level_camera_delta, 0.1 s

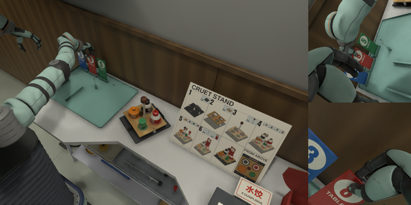R -366 822 1110, 7 99 10, 56 -12 82, 0, tips 14 37 103, 18 47 105, 5 47 105. L -590 674 970, 0 100 0, -93 0 -36, 51, tips 12 -8 104, 18 -71 105, 3 -71 105. Base. Camera 1765, 0 74 68, 100 0 0

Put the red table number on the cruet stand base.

R500489500500500500500t501516492i499492497m499492496 L500500500500500500486t501491500i500508500m500508500 B500500500
